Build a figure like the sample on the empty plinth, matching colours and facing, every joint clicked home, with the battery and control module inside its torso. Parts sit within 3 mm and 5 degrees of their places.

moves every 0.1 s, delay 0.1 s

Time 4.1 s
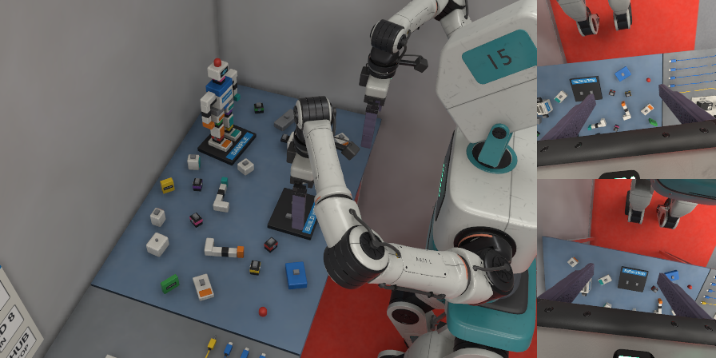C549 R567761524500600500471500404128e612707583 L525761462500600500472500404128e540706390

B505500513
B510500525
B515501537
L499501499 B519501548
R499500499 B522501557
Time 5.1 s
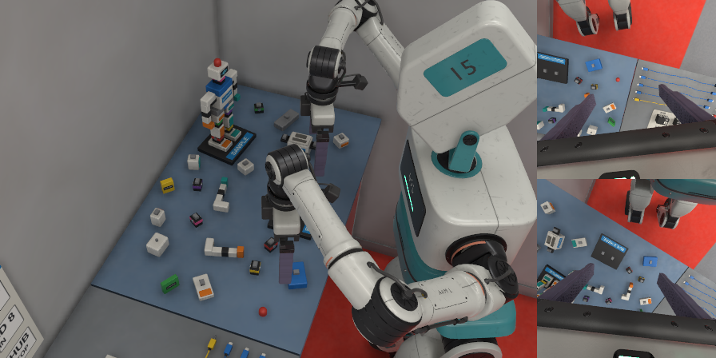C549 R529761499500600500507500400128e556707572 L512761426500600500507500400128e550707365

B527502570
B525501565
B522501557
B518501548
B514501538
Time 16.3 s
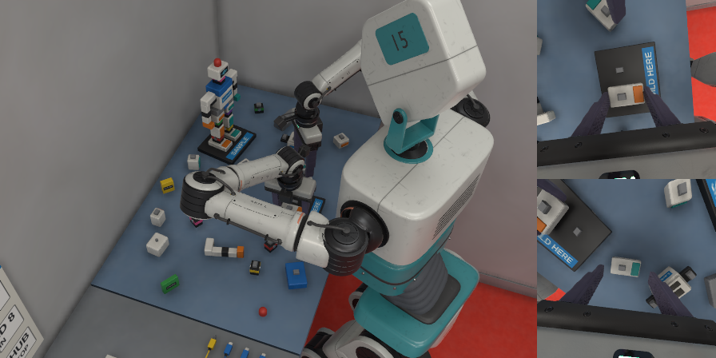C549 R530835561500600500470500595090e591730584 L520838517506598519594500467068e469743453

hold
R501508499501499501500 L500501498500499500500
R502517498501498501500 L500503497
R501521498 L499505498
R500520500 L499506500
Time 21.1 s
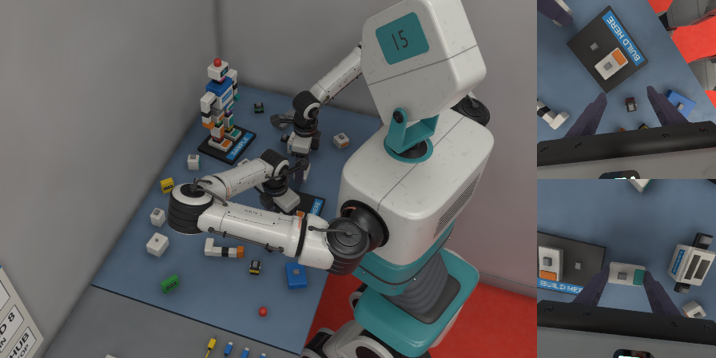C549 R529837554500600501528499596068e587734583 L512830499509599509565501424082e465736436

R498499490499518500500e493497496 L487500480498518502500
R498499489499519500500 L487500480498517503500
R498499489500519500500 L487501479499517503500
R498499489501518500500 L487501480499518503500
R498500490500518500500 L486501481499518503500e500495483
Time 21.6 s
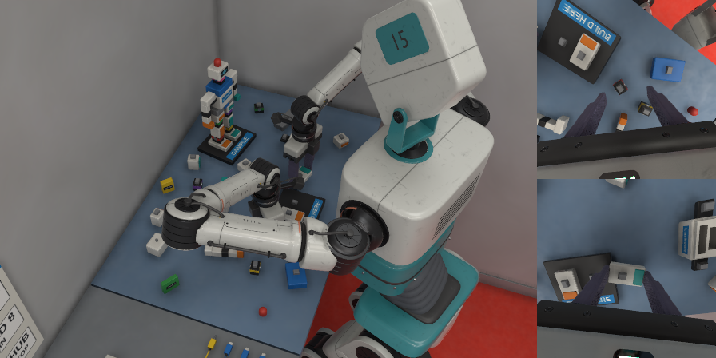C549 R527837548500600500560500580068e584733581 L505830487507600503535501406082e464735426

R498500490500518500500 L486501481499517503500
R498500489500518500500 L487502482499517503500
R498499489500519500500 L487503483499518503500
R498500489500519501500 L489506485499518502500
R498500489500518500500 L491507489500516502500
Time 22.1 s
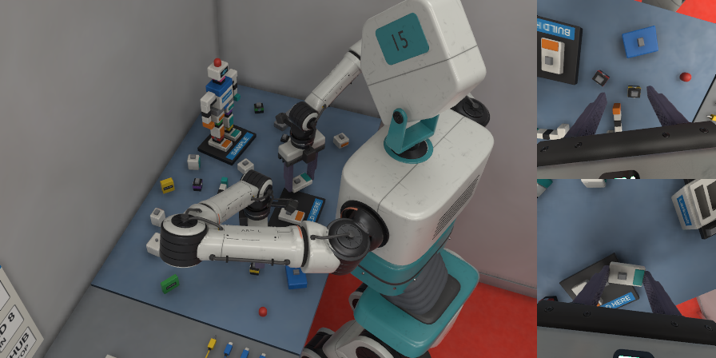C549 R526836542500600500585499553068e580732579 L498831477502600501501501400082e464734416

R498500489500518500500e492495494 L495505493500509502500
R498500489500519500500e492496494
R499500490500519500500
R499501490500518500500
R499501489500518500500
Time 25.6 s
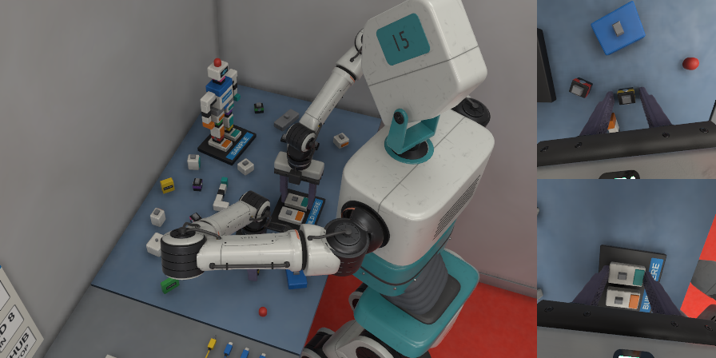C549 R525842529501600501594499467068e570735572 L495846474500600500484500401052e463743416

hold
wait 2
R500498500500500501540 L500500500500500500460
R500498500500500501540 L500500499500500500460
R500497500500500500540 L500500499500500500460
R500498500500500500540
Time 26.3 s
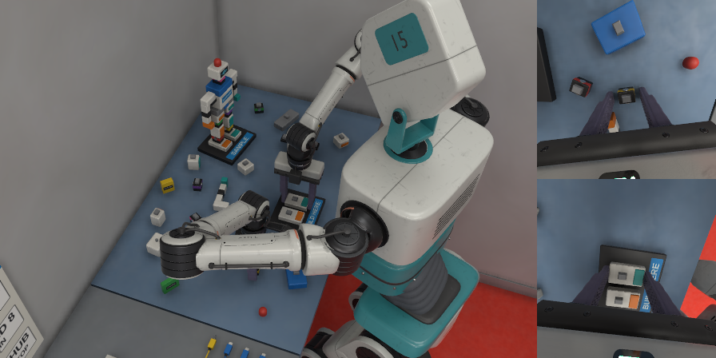C549 R525842529501600500594499467068e570735573 L495846474500600500484500401052e463743416

R500498500500500501540 L501500500500500500460
R501500500500500500537 L500501500500500500470
R500500500
hold
hold
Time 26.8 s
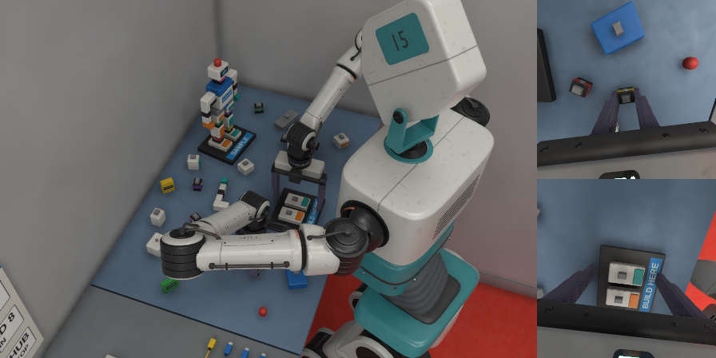C549 R525841529501600500594499467128e570734573 L495845474500600500484500401030e463743415

hold
R500499500 L500499500
R500489500e501490499 L500489501500497500500
R501476501 L501479503500494500500
R505467505 L503476509500489500500
R510464511 L505478515500484500500
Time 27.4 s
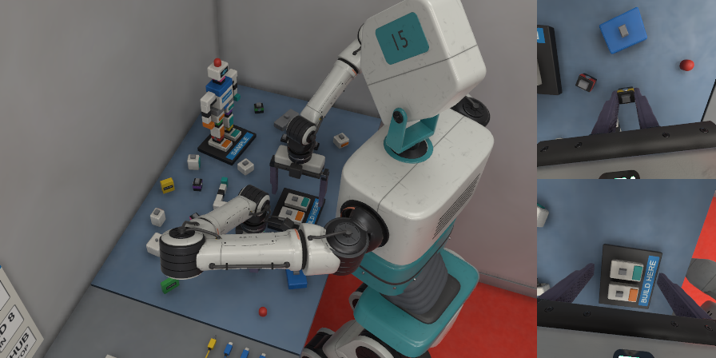C549 R525834529501600501594499467128e571730573 L495839475500600500491500400030e463740415

R516464519 L507483521500482500500
R521465524500500500500 L509488525500482500500
R524468527 L511491527500483500500
R526471529 L511494528500483500500
R527473531 L512496528501482500500e504496531
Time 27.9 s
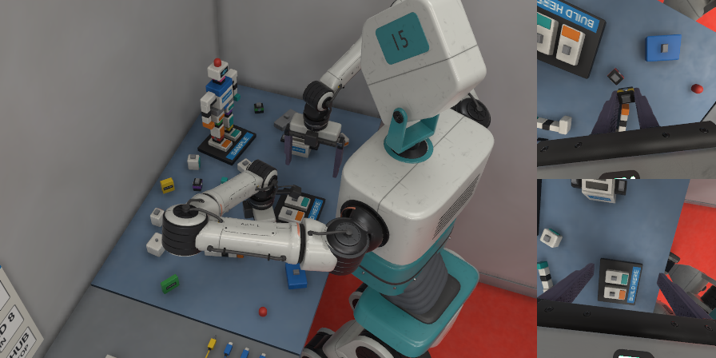C549 R536815541500600500594500467128e590719580 L500832488500600500525500403030e463738426

R527474531e546491508 L513496528501482500500
R528475531 L513497528500483500500
R528475532 L514499528500483499500
R528476533 L514499528501482500500
R528477532 L514499528501482500500
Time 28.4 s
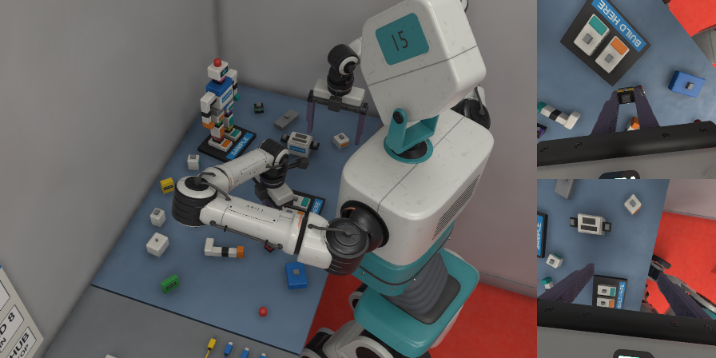C549 R551800559500600500594500467128e617716585 L507830503500600499556499417030e466737444

R526478530 L515500527501482500500
R523479527 L515500527501482500500
R518483521 L515500527501483500500
R512487514e515500497 L516501526500483500500
R506493507501500500500e506497497 L516503525500482500500
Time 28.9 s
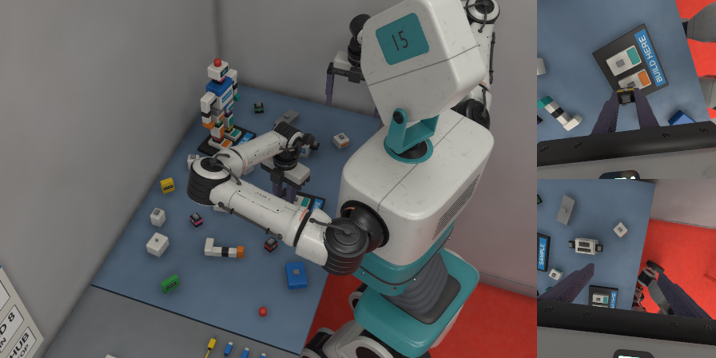C549 R563789573500600500594500467128e637720585 L515830518500600500581500441030e472739459

L516504524501482500500
L514506520501484500500
L511508515501486500500
L506506508501491500500
hold
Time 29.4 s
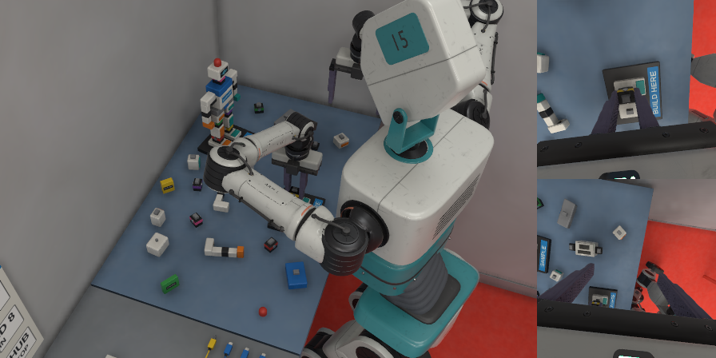C549 R564788574500600501594500467128e639719584 L523833529500600500595500469030e480743471

hold
hold
L499504499499501500500
L498508498
L499510499500501500500
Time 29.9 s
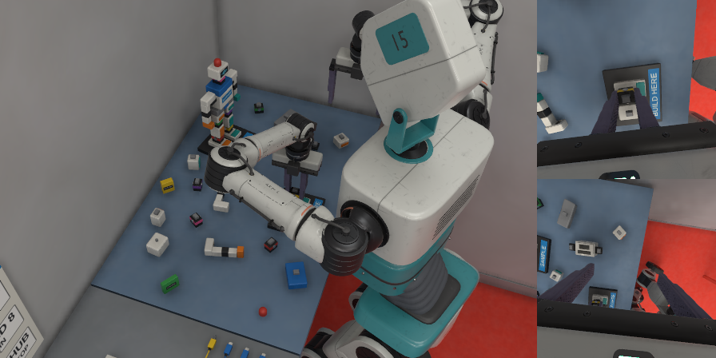C549 R564788574500600501594500467128e639719584 L523835529500600500595500469030e481743472

L500511500
L499513499
L499513499
L499513499
L499513499499500500500
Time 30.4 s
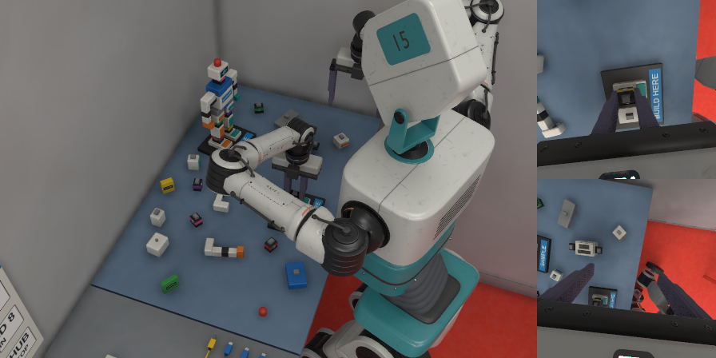C549 R564788574500600501594501467128e638719584 L523837529500600500595500468030e481745472

hold
hold
L499506500
L499499500
L499498500
hold
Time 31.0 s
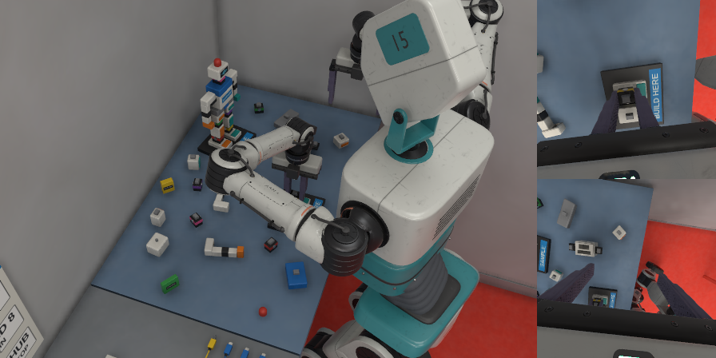C549 R564788574500600501594500467128e639719584 L523837529500600500595500468030e481745472

R500499500
hold
L499498500500500500529
hold
hold
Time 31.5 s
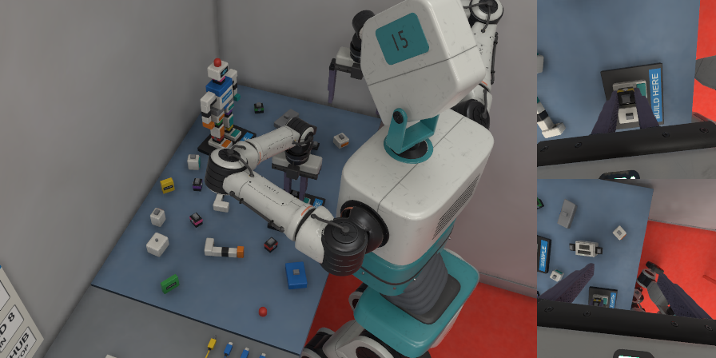C549 R564788574500600501594500467128e639719584 L523837529500600500595500468030e481745472

hold
L500498500
hold
L501498500
L500488500
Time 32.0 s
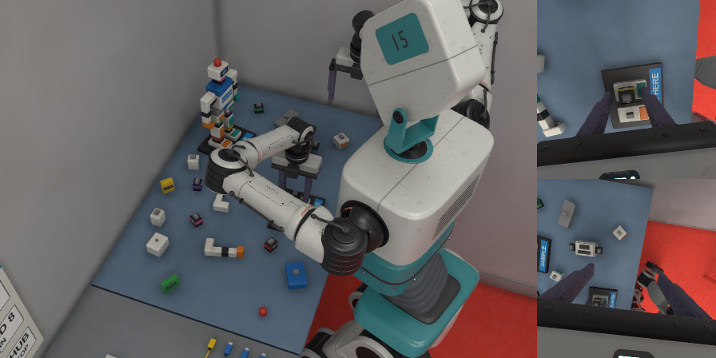C549 R564788574500600501594500467128e638719584 L522837529500600500595500468059e481745472

L499477501
L496474502
L491477504
L478484510504499499500e491490487
L466490516508497497500
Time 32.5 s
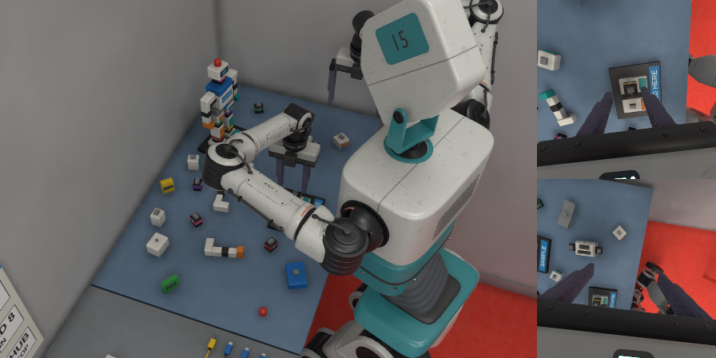C549 R564788574500600501594500467128e638719584 L519825531500600501595500468059e479740470

L458495519511496496500
L454500521514495496500
L452503522515495496500
L452505521515496496500
L452506520515495497500
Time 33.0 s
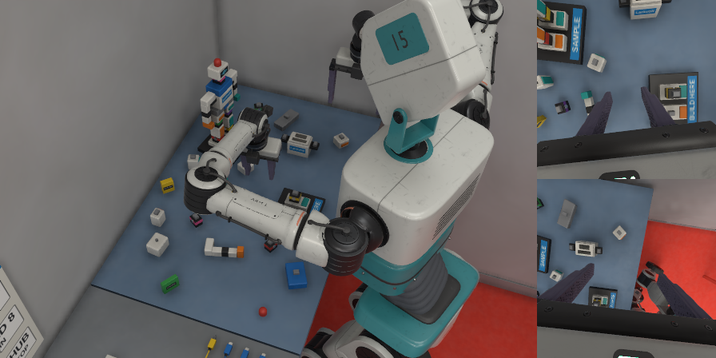C549 R564788574500600501594500467128e639719584 L495824542507597525597500476059e470742456

L452506520515495497500
L452506519515495497500
L452507519515495498500
L452507519515495498500
L452508518515495498500
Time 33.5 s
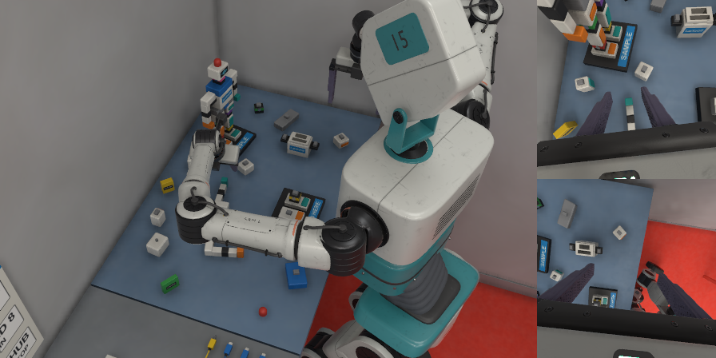C549 R564788574500600501594500467128e639719584 L468828552508585551599500485059e467753445

L454508517515495499500
L459508517514495499500
L470508516512496499500
L481508513509497500500
L491504508
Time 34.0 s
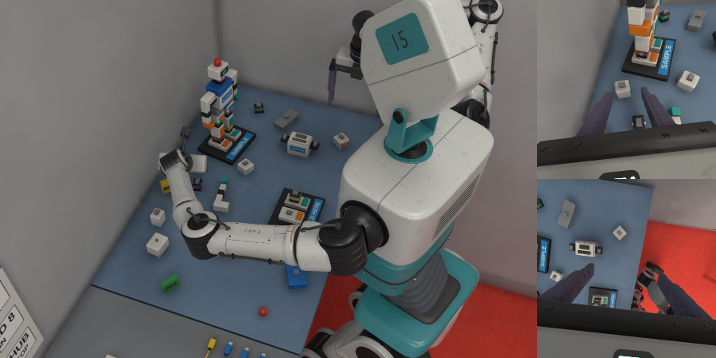C549 R564788574500600501594500467128e639719584 L446832561505570571600500493059e469767444

L498501503502499500500
hold
hold
L502507507500499500500
L504515514499498501500
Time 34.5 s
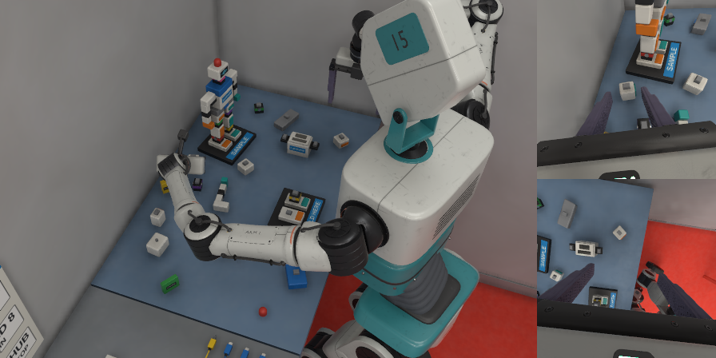C549 R564788574500600501594500467128e638719584 L445833562504568573600500494059e471770445

L504518517499498501500
L501516516500499500500
L500513513
L500509509
L500505505
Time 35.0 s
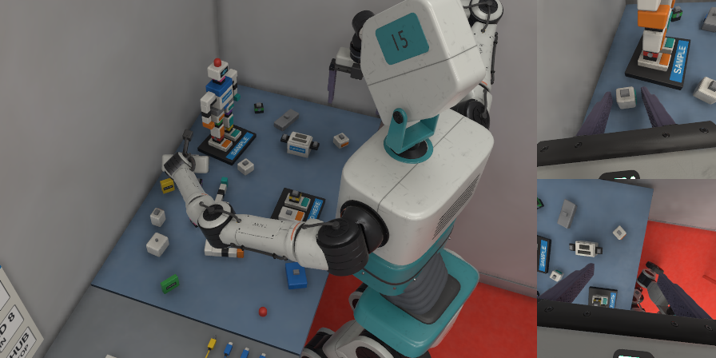C549 R564788574500600501594500467128e638719584 L446842570503568573600500496059e477774456

hold
L500500500
hold
L500500500500500500460
L500500500500500500460
L500500500500500500460
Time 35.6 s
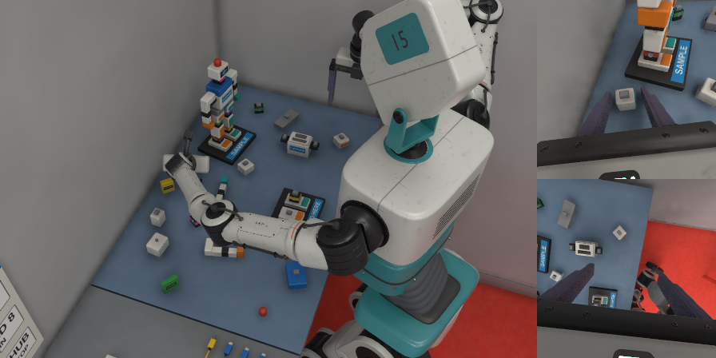C549 R564788574500600501594500467128e638719584 L446842571503568573600500496059e479774458

hold
L499500499500500500460
L500500500500500500490
L501498500500500500490
L502489500500500500490
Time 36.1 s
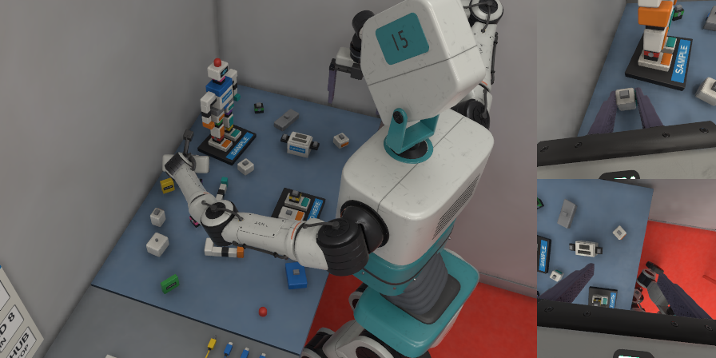C549 R564788574500600501594500467128e638719584 L446842571503568573600500496036e478774458

L504479498500501500500
L516477493500503500500
L530479486500504500500e480482469
L541483481500505500500e481480468
L548487477500506499500e484479471
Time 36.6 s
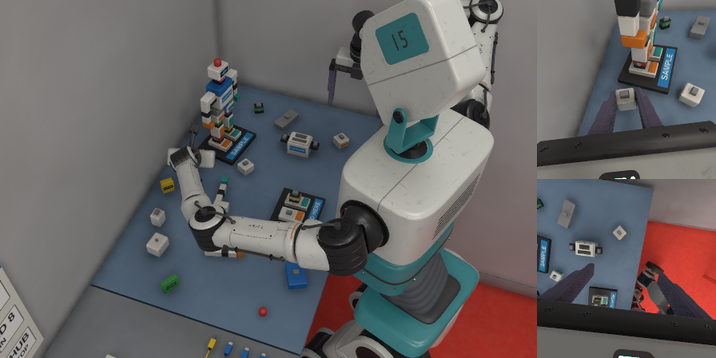C549 R564788574500600501594500467128e639719584 L453833568504568573600501493036e471768449

L551489476500506499500e488482473
L551490475500506499500
L551491475499505499500
L551493475499505499500
L551493476500506499500
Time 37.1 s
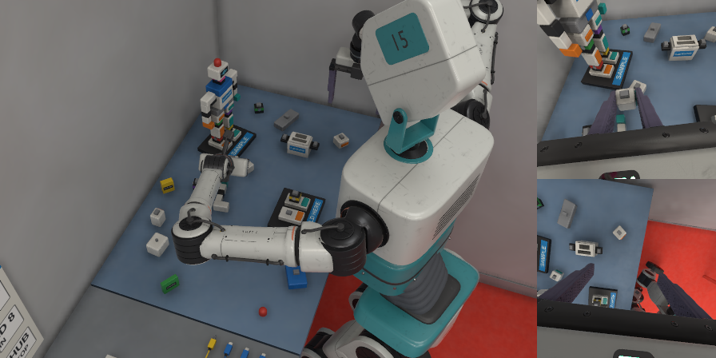C549 R564788574500600501594500467128e639719584 L480827555511568572599501484036e465759435

L550493475500506500500
L550493475500506500500
L550494475500506499500e500506489
L547496475500505499500e501506493
L543498477499505500500
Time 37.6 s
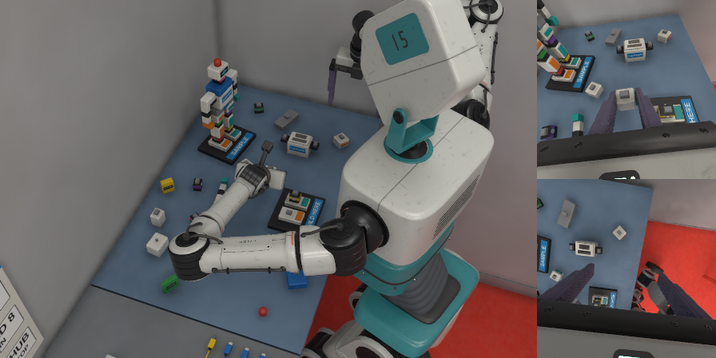C549 R564788574500600501594500467128e639719584 L508823541519568571596500473036e465761426

L533501483500504500500
L523504488500503499500
L511504494
L503502498500501500500
hold
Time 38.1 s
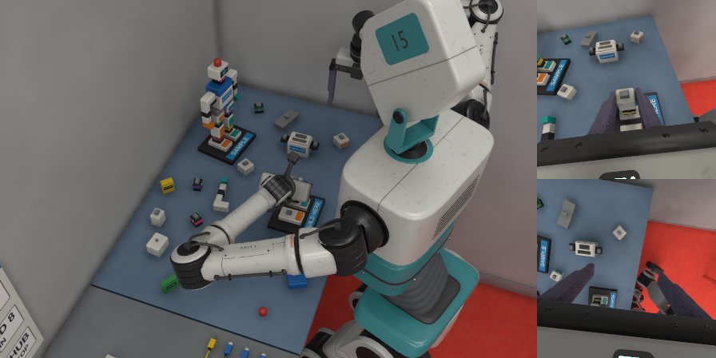C549 R564788574500600501594500467128e639719584 L524824532524568569595500468036e466766425

hold
L500504500
L500508501
L500511501
L500511501499500501500
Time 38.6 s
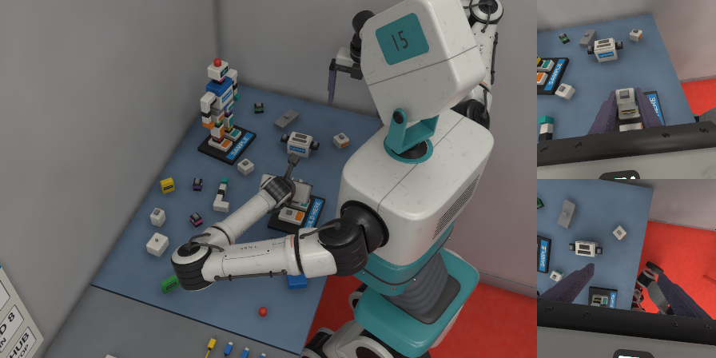C549 R564788574500600501594500467128e639719584 L524826532524568569595500467036e466767425

L500512502
L501510503499500500500
Le500499507
hold
hold
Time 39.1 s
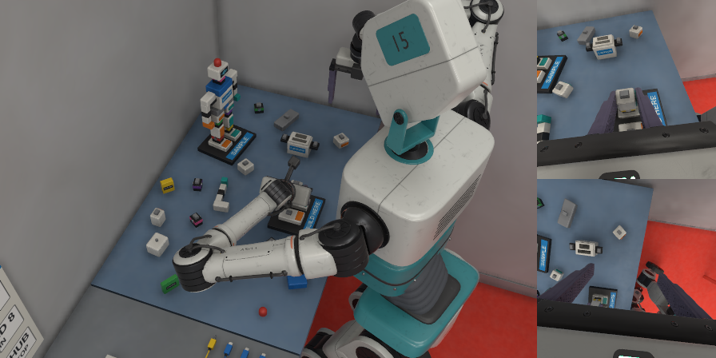C549 R564788574500600501594500467128e638719584 L524828532524568569594500467036e466768425

hold
L500504501499500500500
L500499500500500500500
L500498500
L500498500
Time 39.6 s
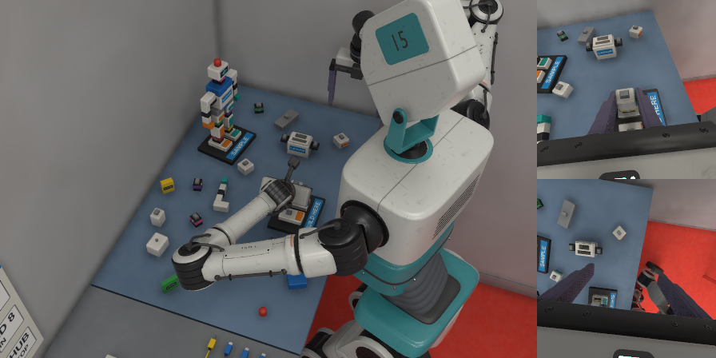C549 R564788574500600501594500467128e639719584 L524828532524568569595500467036e466768425

hold
hold
R500500500500500500460 L500498500500500500516
R500500500500500500460
R500500500500500500460
R500501500500500500460
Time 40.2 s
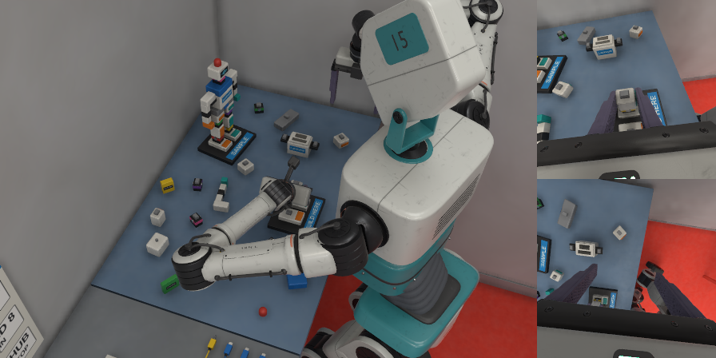C549 R564788574500600501594500467105e639719584 L524828532524568569595500467036e466768425

R500501500500500500460
R500500500500500500464
hold
hold
hold
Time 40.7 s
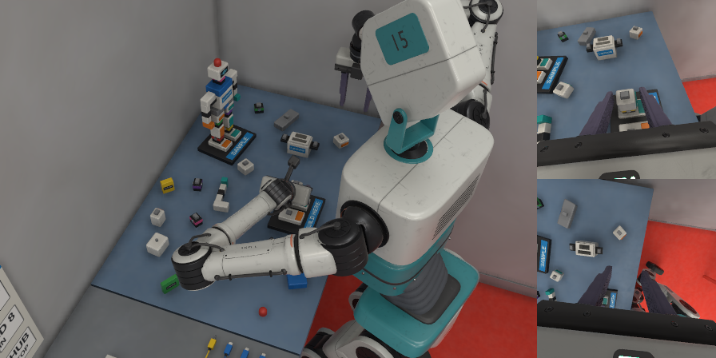C549 R564788574500600501594500467051e638719584 L524827532524568569594500467052e466767425

hold
R499501498 L499499498
R494504490 L497492491
R487507480 L494484484
R480512470499495500500 L490482482
R476516464498489500500 L486484483499500500500
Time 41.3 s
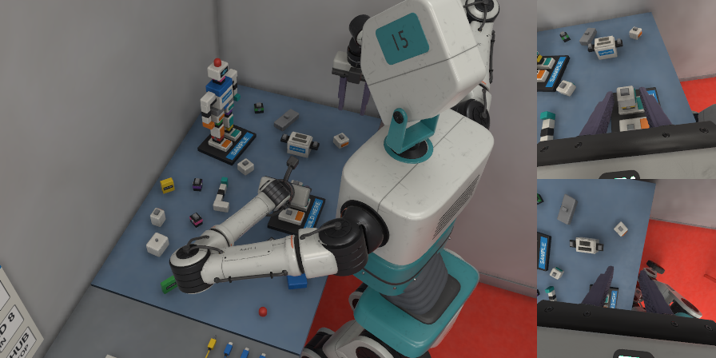C549 R561790570500600501594500467052e635718585 L523824528524568569595500467052e465765421

R474518462497486501500 L473490487495501502500
R473519460496484501500e460495500 L460496490491501503500
R473520460496484501500 L451500494489500504500
R473520461497484501500 L448503495488500504500
R472519462497484501500 L447504496487501504500
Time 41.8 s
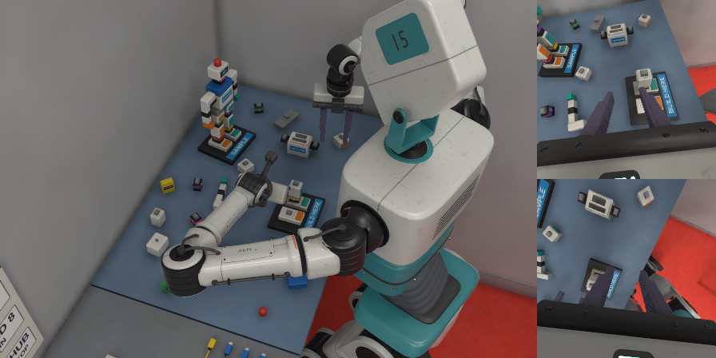C549 R547800548501600496600499492052e612715585 L505819522521577561594501467052e464751413

R472519463496484501500 L447504497487501505500
R472520463496484501500 L448505497488501505500
R471520463496484500500 L448505497488501505500e498492517
R470520463496483500500 L447505497488500505500e499493521
R471520464497484500500 L447506497488500505500e500495525
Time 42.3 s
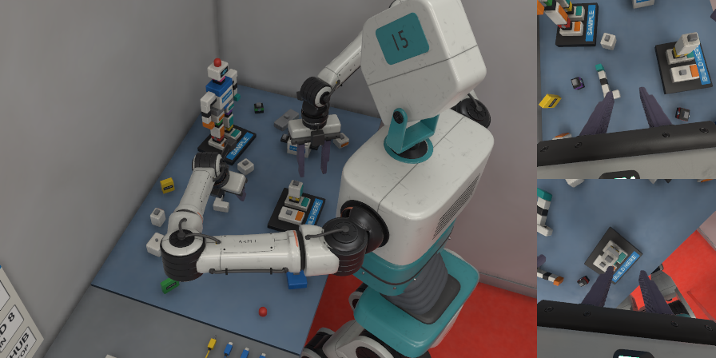C549 R532811527503599490597499523052e585720579 L476821519515590541594500465052e463745418

R471520465497484500500 L447506497488500505500e501496527
R470520466497484500500 L447505496488500505500
R470521467497484500500 L446506496488500506500
R470522467497484499500 L446507496489500506500
R472521470497484499500 L450507495489500505500
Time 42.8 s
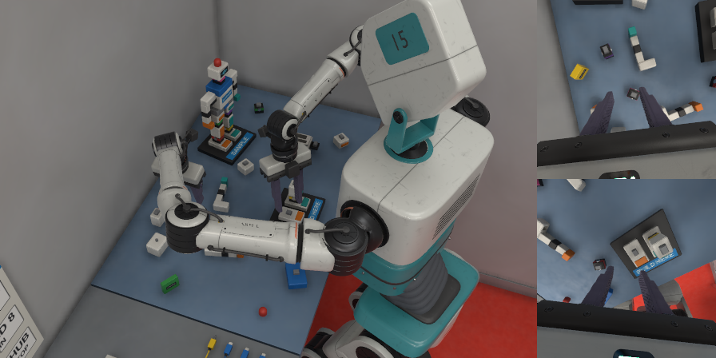C549 R516822507509599487585499552052e563732565 L446824517508598519593499464052e464744434

R475520474498486500500 L454508495489501505500
R481518481498489500500 L465509496491501505500
R488515488499491500500 L477509497493500505500
R494508495 L487506498
R498503499500499501500
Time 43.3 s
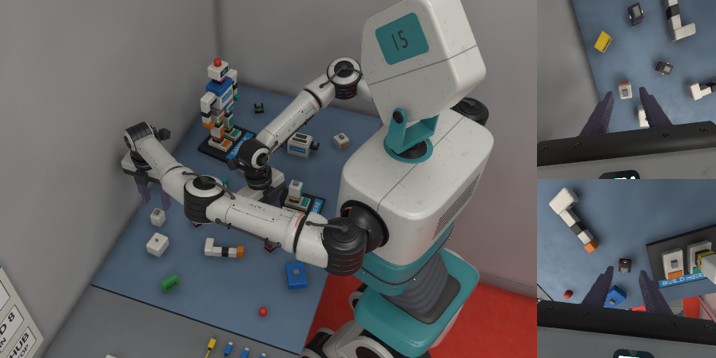C549 R505832494515598485570500572052e550744549 L425828515502600501593499463052e471749456

hold
R500500501500500500500
hold
R501501500
R503509498
